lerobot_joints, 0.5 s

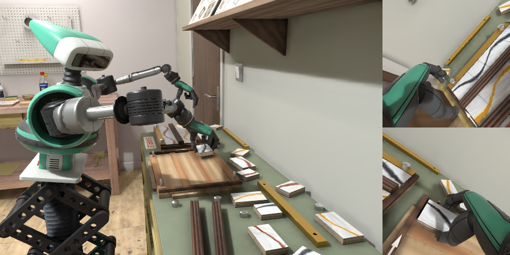R joints 113 38 -106 113 53 -65 90, 548 -41 68, 9 12 -99, 100 -1 9, 51, tips 16 14 124, 24 80 126, 6 80 125, -10 43 56, -22 42 51. L joints 107 77 -83 89 94 -67 -5, 568 412 164, 0 0 -100, -96 29 0, 65, tips 15 -7 125, 24 -86 126, 6 -87 125, -10 -40 66, -21 -39 60. Torso joints 202. Base. Camera 258 -1189 463, 20 95 -25, 98 -21 -2
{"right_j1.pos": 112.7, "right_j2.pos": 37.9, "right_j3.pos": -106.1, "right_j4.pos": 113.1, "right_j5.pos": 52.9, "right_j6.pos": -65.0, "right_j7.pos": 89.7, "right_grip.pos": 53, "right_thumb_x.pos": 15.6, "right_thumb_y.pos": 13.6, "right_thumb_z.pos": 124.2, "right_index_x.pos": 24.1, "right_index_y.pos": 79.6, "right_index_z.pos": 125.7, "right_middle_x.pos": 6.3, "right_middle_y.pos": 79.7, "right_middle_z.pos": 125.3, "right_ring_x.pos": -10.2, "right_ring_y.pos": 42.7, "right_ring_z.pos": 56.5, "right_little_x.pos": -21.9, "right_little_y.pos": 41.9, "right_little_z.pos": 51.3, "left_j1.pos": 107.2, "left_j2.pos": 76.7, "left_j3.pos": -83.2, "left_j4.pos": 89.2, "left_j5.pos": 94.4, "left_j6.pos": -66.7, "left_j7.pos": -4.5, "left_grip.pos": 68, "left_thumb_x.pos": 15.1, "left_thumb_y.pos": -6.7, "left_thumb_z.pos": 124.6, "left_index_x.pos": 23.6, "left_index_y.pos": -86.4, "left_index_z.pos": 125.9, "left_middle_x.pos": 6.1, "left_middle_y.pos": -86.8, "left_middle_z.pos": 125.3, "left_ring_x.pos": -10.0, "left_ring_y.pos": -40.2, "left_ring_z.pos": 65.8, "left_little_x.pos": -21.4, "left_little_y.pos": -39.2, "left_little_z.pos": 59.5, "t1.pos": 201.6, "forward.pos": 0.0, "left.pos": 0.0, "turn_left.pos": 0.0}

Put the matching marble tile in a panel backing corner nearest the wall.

{"right_j1.pos": 111.3, "right_j2.pos": 36.8, "right_j3.pos": -105.9, "right_j4.pos": 111.5, "right_j5.pos": 54.7, "right_j6.pos": -64.7, "right_j7.pos": 88.8, "right_grip.pos": 38, "right_thumb_x.pos": 15.6, "right_thumb_y.pos": 15.6, "right_thumb_z.pos": 124.2, "right_index_x.pos": 24.1, "right_index_y.pos": 78.6, "right_index_z.pos": 125.7, "right_middle_x.pos": 6.3, "right_middle_y.pos": 78.7, "right_middle_z.pos": 125.3, "right_ring_x.pos": -10.6, "right_ring_y.pos": 42.6, "right_ring_z.pos": 57.1, "right_little_x.pos": -21.6, "right_little_y.pos": 41.9, "right_little_z.pos": 51.2, "left_j1.pos": 107.3, "left_j2.pos": 76.6, "left_j3.pos": -83.2, "left_j4.pos": 89.1, "left_j5.pos": 94.4, "left_j6.pos": -66.7, "left_j7.pos": -4.5, "left_grip.pos": 68, "left_thumb_x.pos": 15.2, "left_thumb_y.pos": -6.4, "left_thumb_z.pos": 124.6, "left_index_x.pos": 23.6, "left_index_y.pos": -86.6, "left_index_z.pos": 125.9, "left_middle_x.pos": 6.1, "left_middle_y.pos": -86.9, "left_middle_z.pos": 125.3, "left_ring_x.pos": -10.1, "left_ring_y.pos": -40.2, "left_ring_z.pos": 66.5, "left_little_x.pos": -21.1, "left_little_y.pos": -39.1, "left_little_z.pos": 60.3, "t1.pos": 202.1, "forward.pos": 0.0, "left.pos": 0.0, "turn_left.pos": 0.0}
